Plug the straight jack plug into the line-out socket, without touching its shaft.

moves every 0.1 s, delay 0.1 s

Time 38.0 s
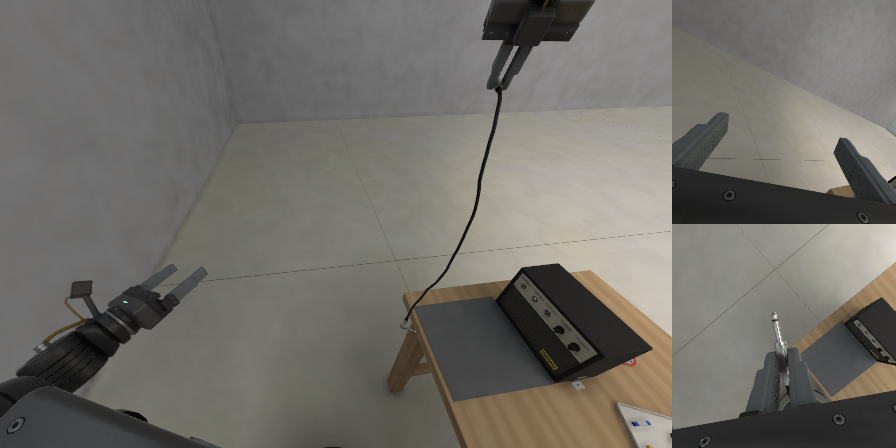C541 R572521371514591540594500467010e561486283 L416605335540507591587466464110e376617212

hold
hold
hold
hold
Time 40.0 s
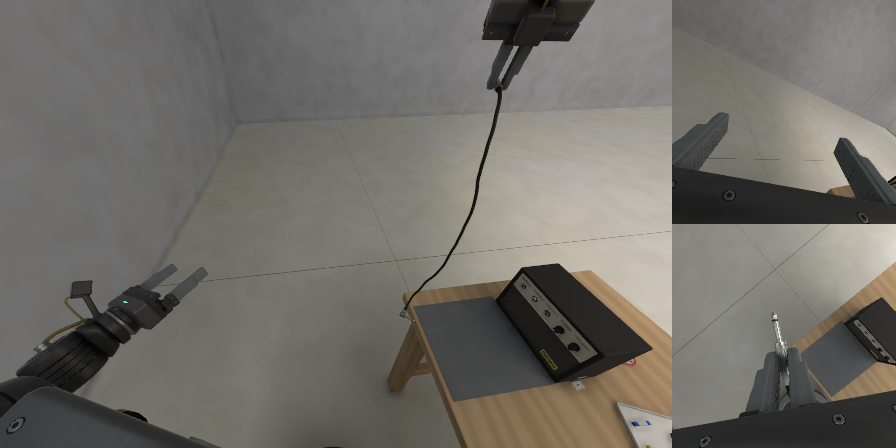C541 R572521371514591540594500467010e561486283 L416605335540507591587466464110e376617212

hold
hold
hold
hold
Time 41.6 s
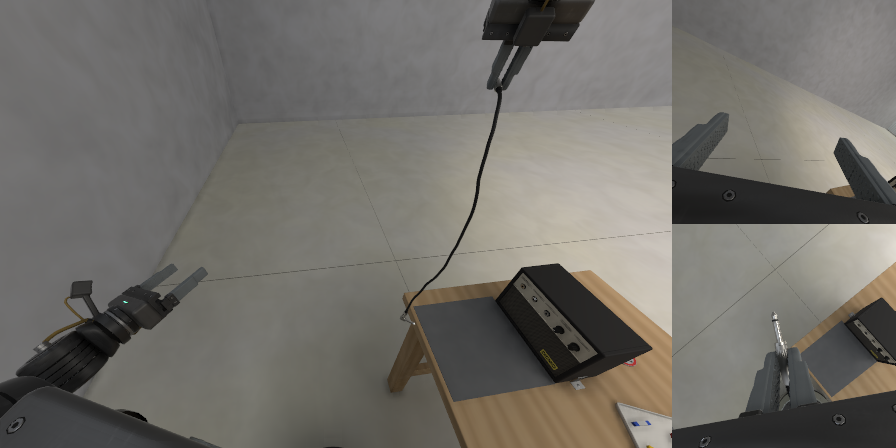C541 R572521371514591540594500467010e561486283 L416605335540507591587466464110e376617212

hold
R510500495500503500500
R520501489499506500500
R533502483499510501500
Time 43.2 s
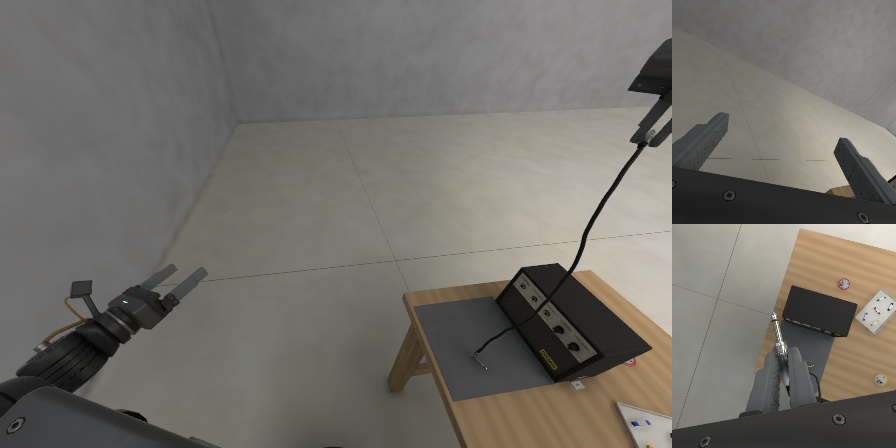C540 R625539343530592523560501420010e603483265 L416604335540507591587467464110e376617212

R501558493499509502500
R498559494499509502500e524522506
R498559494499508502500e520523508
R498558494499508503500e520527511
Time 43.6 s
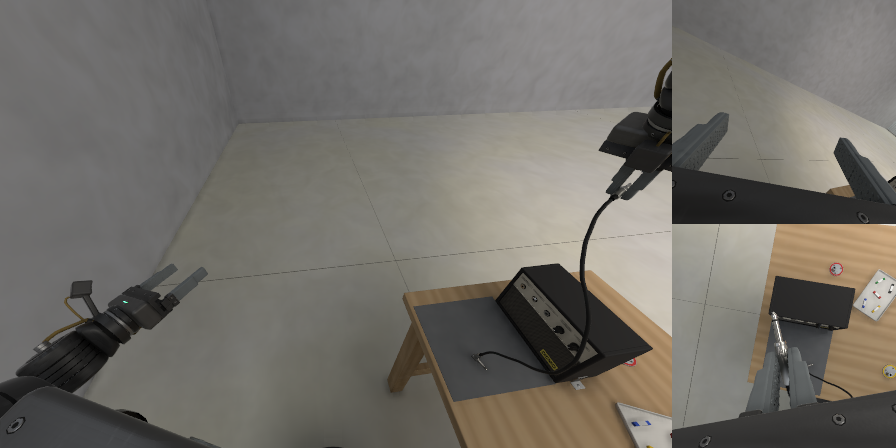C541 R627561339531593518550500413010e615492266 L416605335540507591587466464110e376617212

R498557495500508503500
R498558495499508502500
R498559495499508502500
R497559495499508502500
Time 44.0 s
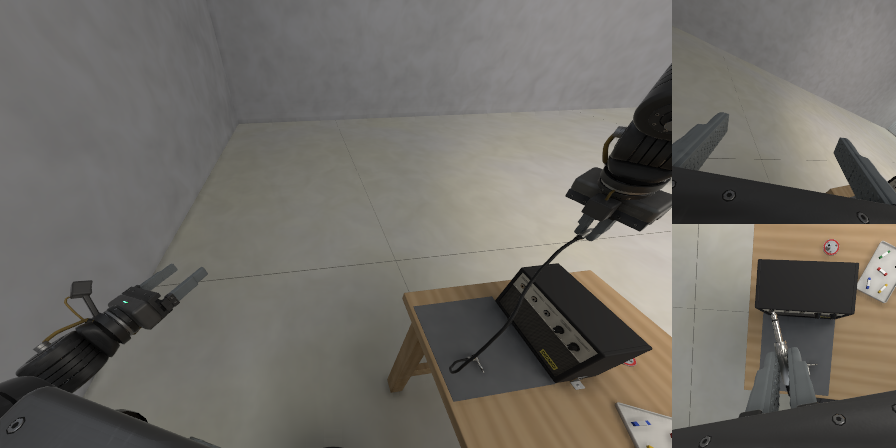C540 R626585337529595514540501408010e622503271 L416605335540507591587466464110e376617212

R497558494500509502500
R498557494500508502500
R498558494499508502500
R498558495499508502500e509542514
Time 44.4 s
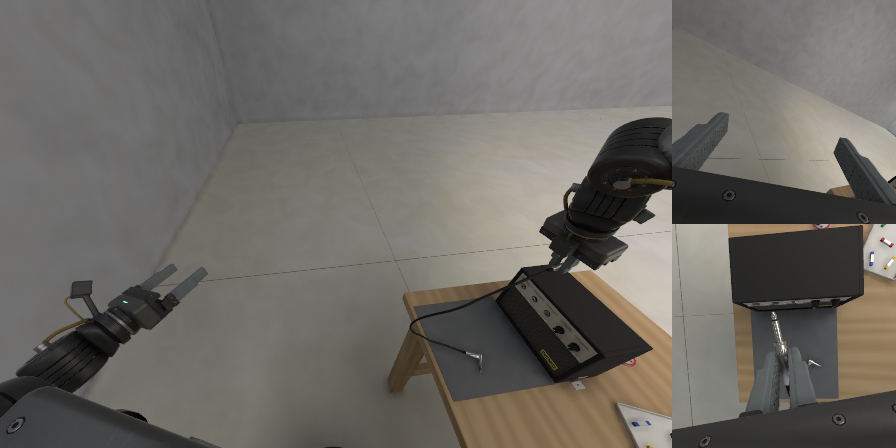C541 R625608335528595509529501404010e626516277 L416605335540507591587466464110e376617212

R499558495499509502500e510547512
R501559495499508502500
R504557496500508502500e507548508
R507554497e507545504
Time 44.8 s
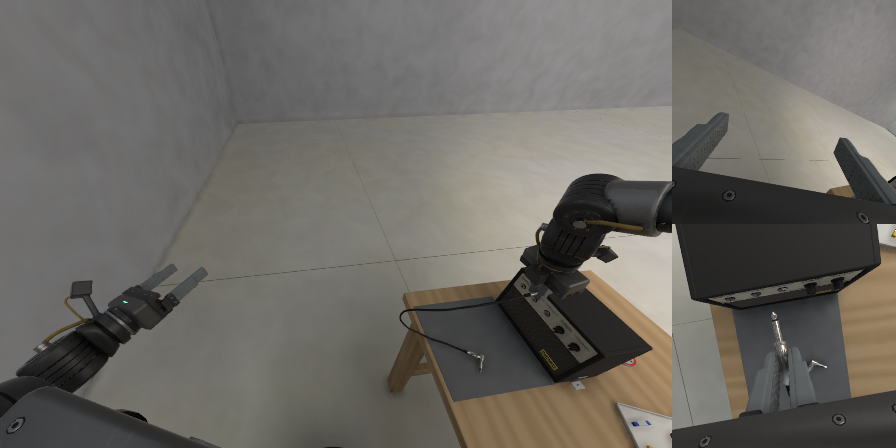C541 R625628333527596505519500402010e629533283 L416605335540507591587466464110e376617212

R511547498e509543498
R514537499500500500500e506533498
R516526500
R512515502
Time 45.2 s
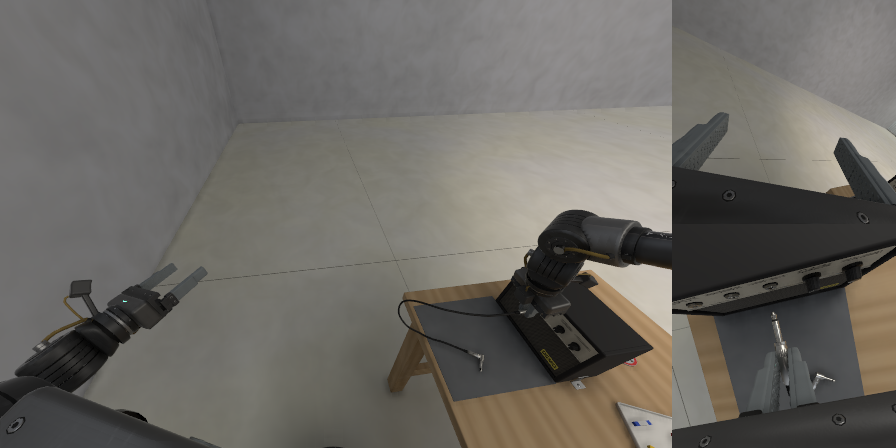C541 R629650332526597503513499401010e631550284 L416604335540507591587466464110e376617212

R507508501
R503502500
hold
R500500500
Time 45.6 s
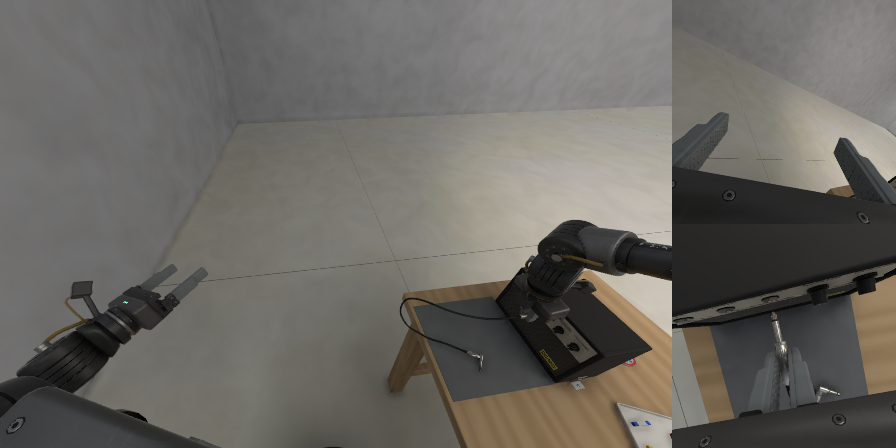C541 R632655333526597503513499401010e632554284 L416605335540507591587466464110e376617212

hold
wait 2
R502500500
R504501501e503505498
R505501501e504508497
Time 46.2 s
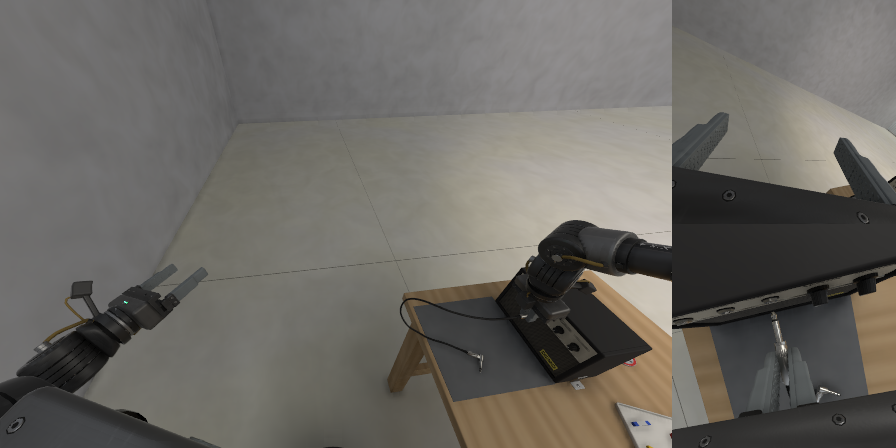C541 R633655333526597503513500401010e632554284 L416605335540507591587466464110e376617212

R505501500
R505499500
R505499501
R507499501
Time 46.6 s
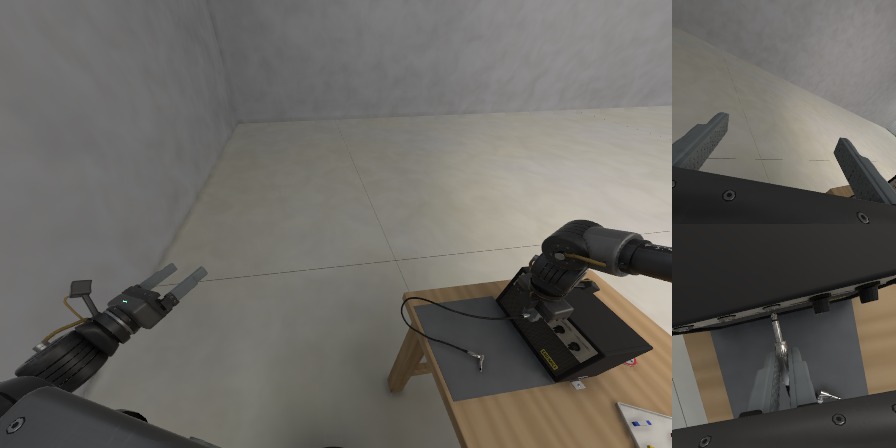C541 R634655333526597503513499401010e633555282 L416604335540507591587466464110e376617212

R509500501
R512501502
R512501502
R515501502
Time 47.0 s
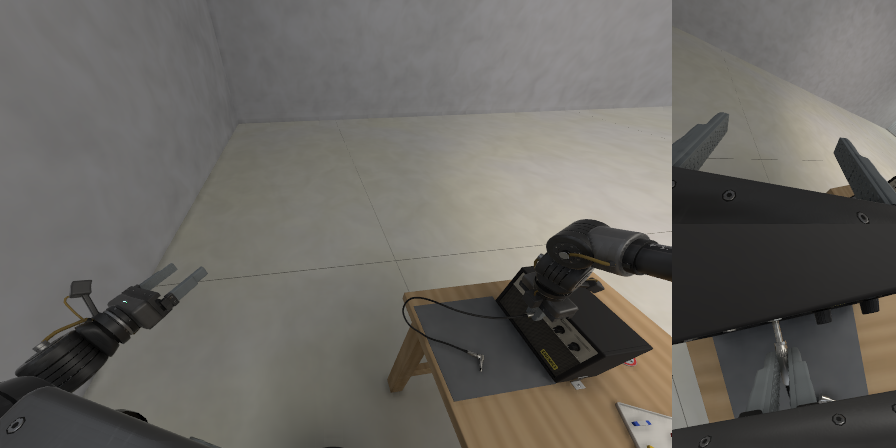C540 R637655333526597503513500401010e634555282 L416604335540507591587466464110e376617212

R519501503
R522501503
R523501504
R518501502 L505499501
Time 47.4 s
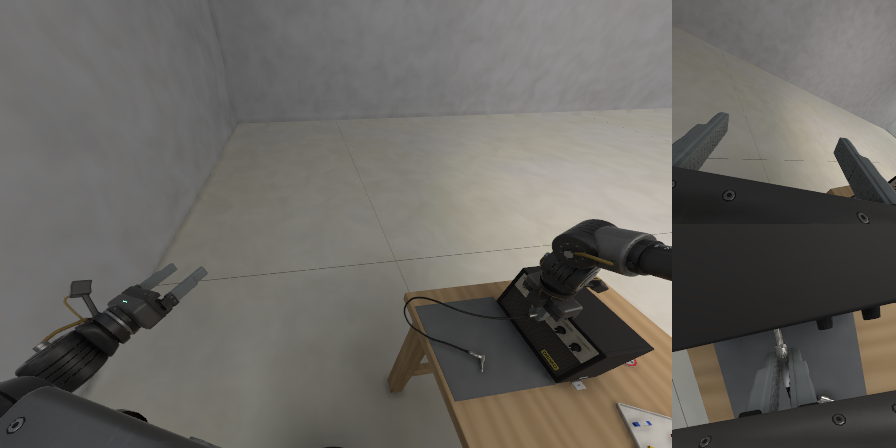C540 R640655334523597502513499401011e636556282 L416605335540507591587466464110e378617213

R514500502
hold
hold
R504500501
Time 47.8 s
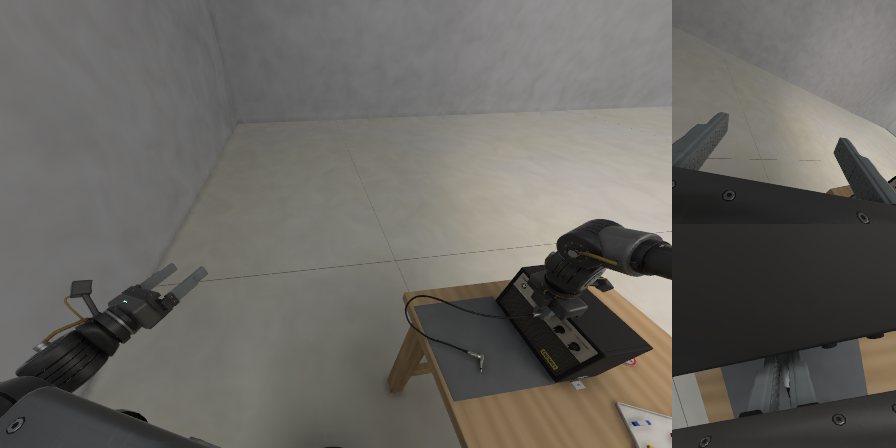C540 R643655334524597503514499401011e635556281 L416604335540507591587466464110e377617212

R501500500
R497500500
R495500499
R494500499
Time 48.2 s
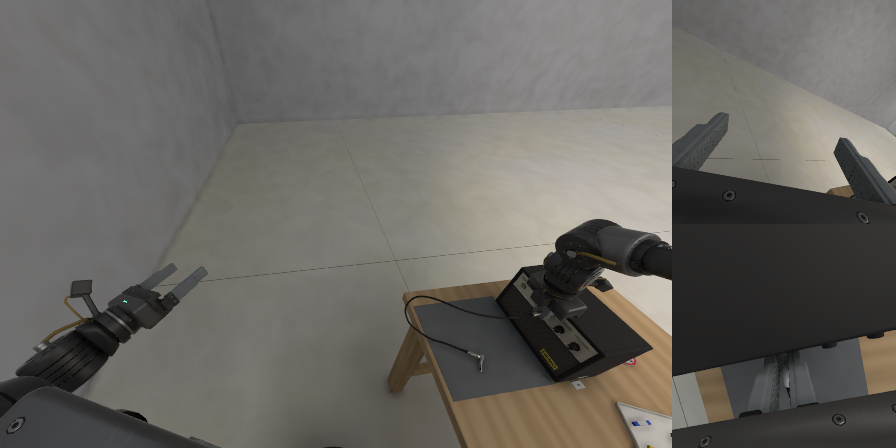C541 R643655334526597503513500401011e634556281 L416604335540507591587466464110e376617212

hold
L498500499
R494500499 L497500499
hold
R495500500 L498500499
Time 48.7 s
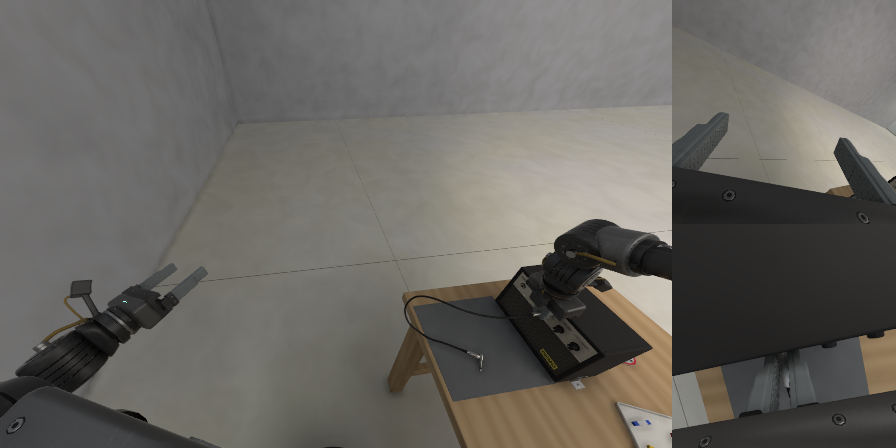C541 R642655334526596503513500401011e633556281 L416604335540507591587467464110e375617212

R498500499 L499500500
R500500500500500501517
hold
hold
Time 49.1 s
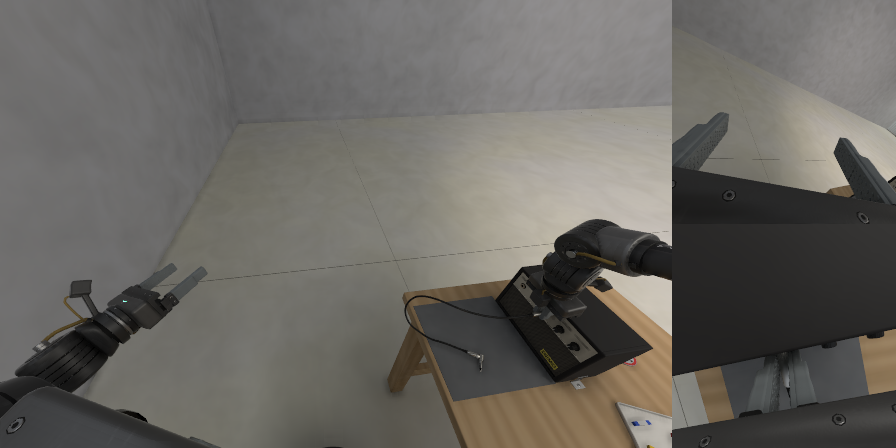C541 R643655334526597503513500401011e634556281 L416604335540507591587466464110e376617212

hold
R499496499500500499500
R497490499
R494480499500500498500
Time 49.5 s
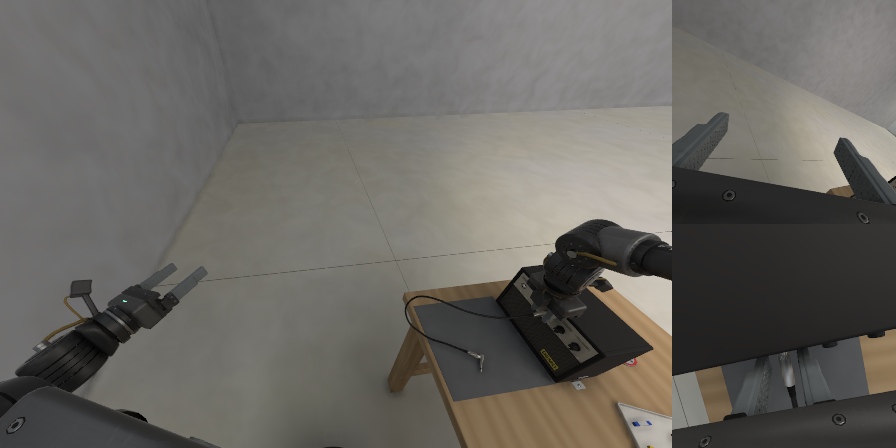C541 R642655334526597503513500401028e634556281 L416604335540507591587466464110e376617212

R490471499501500496500
R484464498501500495532
R479460497501500495500
R477461497500500495540e491471506
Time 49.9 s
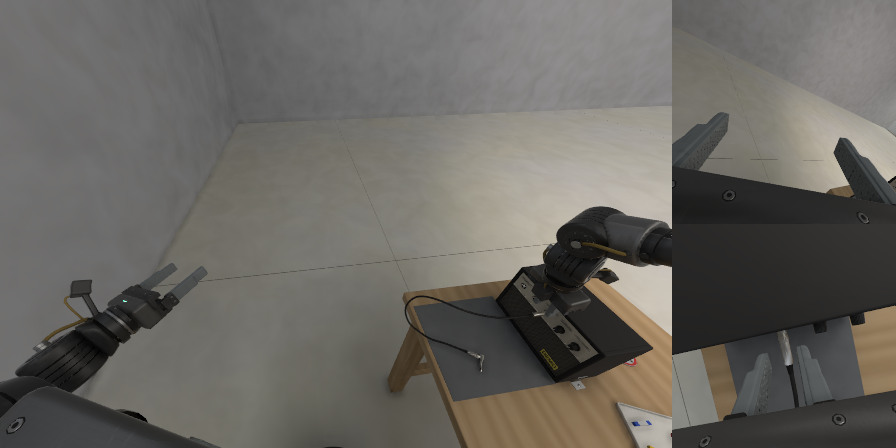C541 R640646334529595504513500401028e634549280 L416604335540507591587466464110e376617212

R479467498500500495538e487467508
R483475498500500496532e487473508
R488484498e491483505
R493490499e493489504
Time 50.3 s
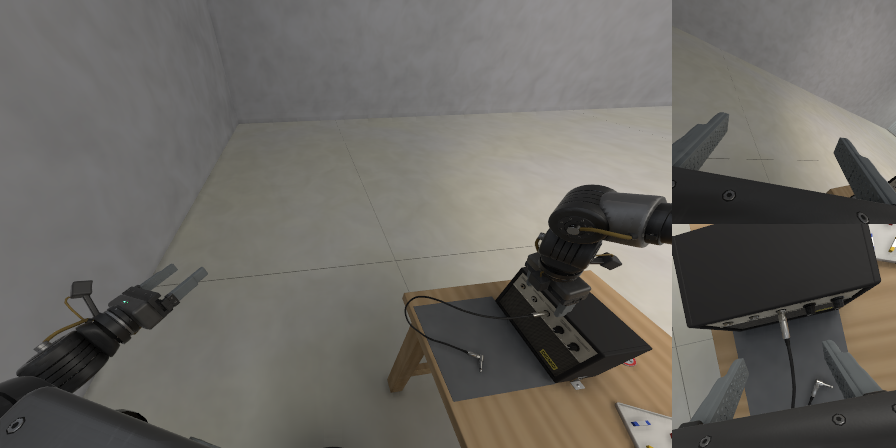C540 R631631333536593506514501401085e631538283 L416605335540507591587466464110e376617212

R498496499
hold
hold
hold
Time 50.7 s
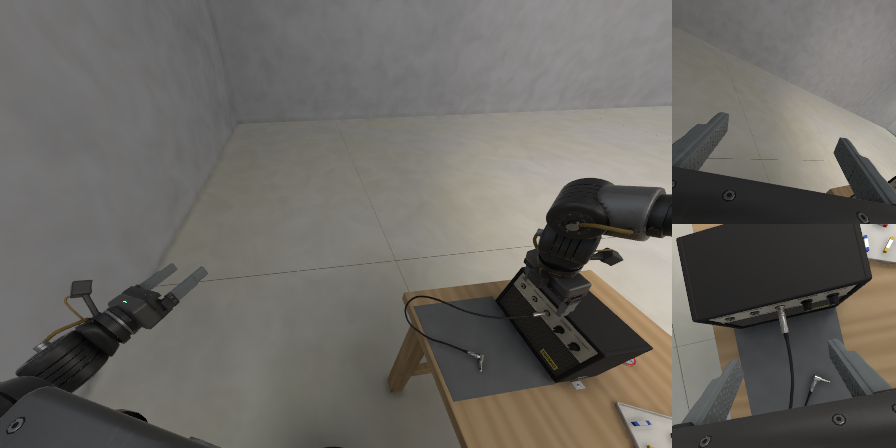C541 R629629332537593505513500401088e629535283 L416604335540507591587466464110e376617212

hold
hold
hold
hold
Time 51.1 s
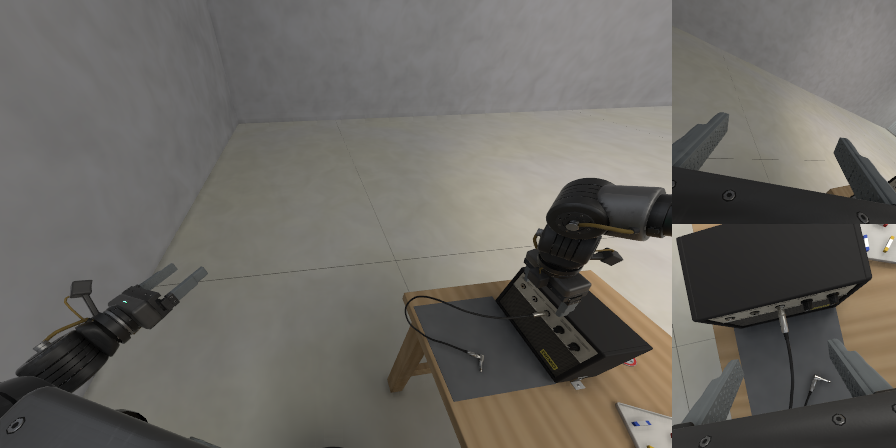C541 R629629332537593505513500401088e629535283 L416604335540507591587466464110e376617212

hold
hold
hold
hold
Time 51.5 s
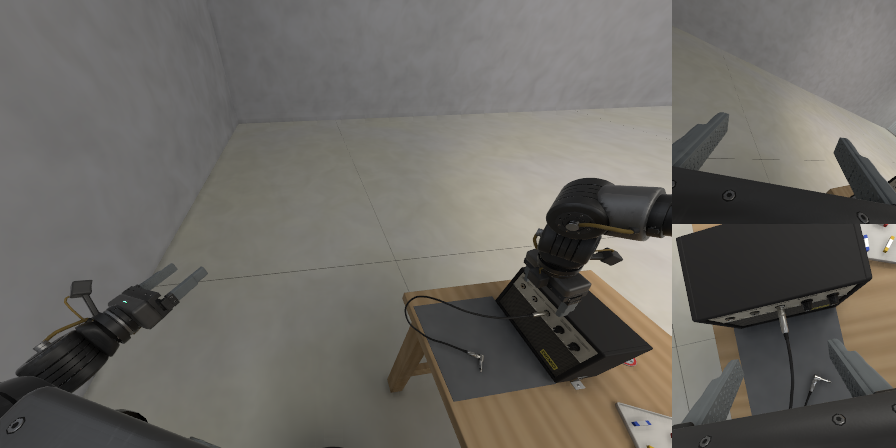C541 R629629332537593505513500401088e629535283 L416604335540507591587466464110e376617212

hold
hold
hold
hold
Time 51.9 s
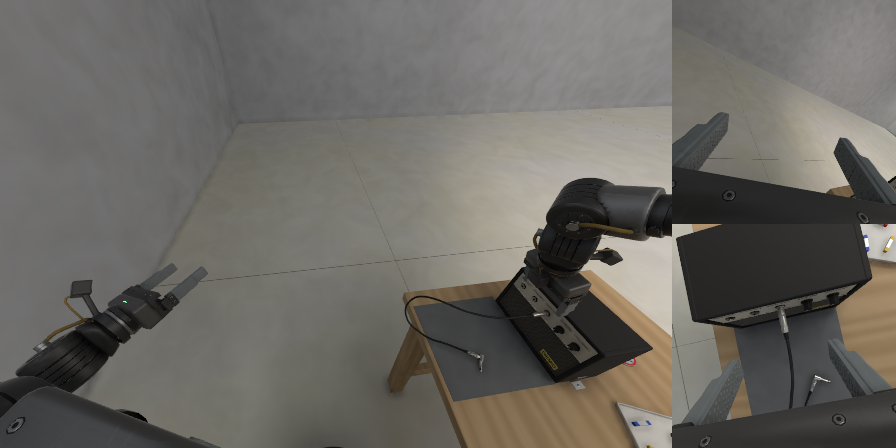C541 R629629332537593505513500401088e629535283 L416604335540507591587466464110e376617212

done
